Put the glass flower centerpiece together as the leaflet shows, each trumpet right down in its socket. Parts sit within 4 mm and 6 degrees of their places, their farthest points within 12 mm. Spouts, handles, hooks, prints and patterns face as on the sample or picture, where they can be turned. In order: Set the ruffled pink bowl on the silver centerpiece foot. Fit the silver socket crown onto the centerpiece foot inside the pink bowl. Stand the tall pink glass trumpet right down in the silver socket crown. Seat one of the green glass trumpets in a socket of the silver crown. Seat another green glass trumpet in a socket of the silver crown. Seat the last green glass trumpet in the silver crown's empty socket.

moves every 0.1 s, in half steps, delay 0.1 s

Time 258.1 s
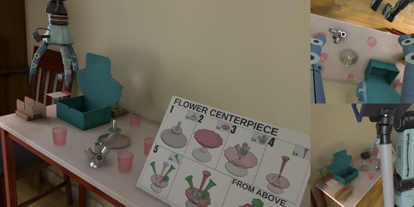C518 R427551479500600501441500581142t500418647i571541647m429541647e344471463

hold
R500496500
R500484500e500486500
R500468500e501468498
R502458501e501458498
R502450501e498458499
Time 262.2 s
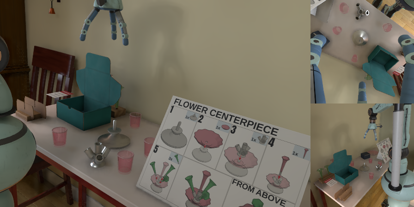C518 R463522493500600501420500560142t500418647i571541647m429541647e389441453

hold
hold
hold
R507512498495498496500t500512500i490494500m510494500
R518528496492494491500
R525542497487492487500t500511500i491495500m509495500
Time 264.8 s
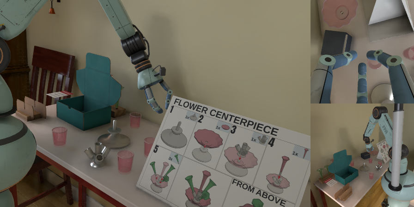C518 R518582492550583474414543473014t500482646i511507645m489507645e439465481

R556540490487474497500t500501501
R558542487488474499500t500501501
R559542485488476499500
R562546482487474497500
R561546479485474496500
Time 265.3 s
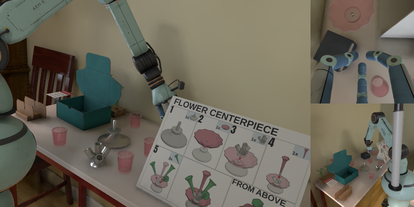C518 R534594488556579476424539448019t500483647i515508646m485509646e452476482

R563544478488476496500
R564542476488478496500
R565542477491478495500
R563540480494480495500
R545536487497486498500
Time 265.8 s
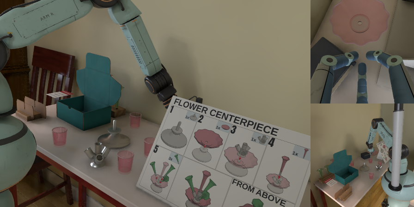C518 R552606482563575481438534429019t500483647i515509646m485509646e464490478

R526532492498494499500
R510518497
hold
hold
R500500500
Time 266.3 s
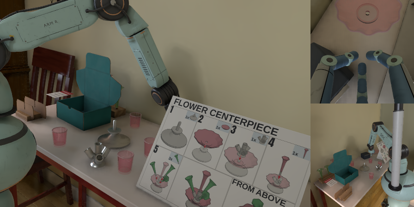C518 R557611481564575483441533426019t500483647i515509646m485509646e466495478

hold
hold
R519496492500504500500
R542494482498512499500
R560496478498518499500
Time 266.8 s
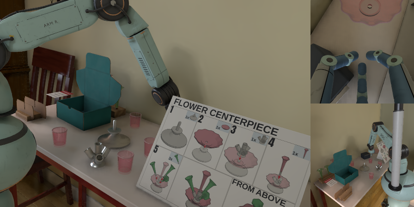C518 R559611480564574481440533428019t500483647i515509646m485509646e468497477

R569496480501522498500
R571502484501524498500
R570506488498524499500
R555508494498520499500
R538506496500514500500
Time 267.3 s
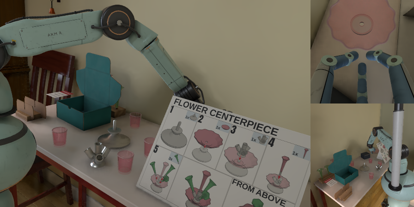C518 R577611475559574468426533442019t500483647i515509646m485509646e474515476

R520502497501508498500
R506500499
hold
hold
R506516499499498502500
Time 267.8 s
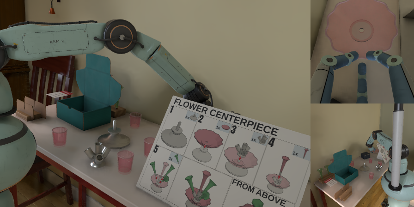C518 R581612475558574465423534446019t500483647i515509646m485509646e475518476

R510530497
R516534492
R521526489
R520520487
R517516488
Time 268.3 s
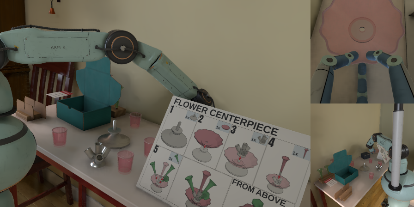C518 R585619473557574465423533445019t500483647i515509646m485509646e477530474

R516512489
R515510491
R508506496
hold
hold
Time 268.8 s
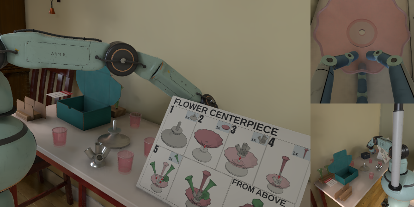C518 R588621471557574465423533445019t500483647i515509646m485509646e477535473

R499502502t500505500i496498500m504498500
R496506502
Rt500505500
Rt500505500i496498500m504498500
Rt500505500i496498500m504498500
Rt500505500m504498500
